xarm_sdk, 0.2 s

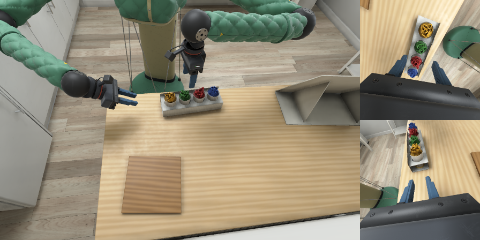R 711 129 103, -32 75 -57, 92 40 0, 30. L 622 332 185, 1 -1 -100, -89 -46 0, 64. Camera 1150 372 724, -53 -6 -85, -19 98 5
right.set_servo_cartesian([710.6, 129.4, 103.1, 179.7, -55.0, 113.6])
right.set_gripper_position(230)
left.set_servo_cartesian([622.3, 332.0, 184.7, -179.9, -0.4, -62.9])
left.set_gripper_position(498)

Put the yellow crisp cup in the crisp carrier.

right.set_servo_cartesian([711.2, 128.6, 102.8, 179.7, -55.1, 113.5])
left.set_servo_cartesian([616.6, 347.2, 194.4, -180.0, -0.1, -62.9])
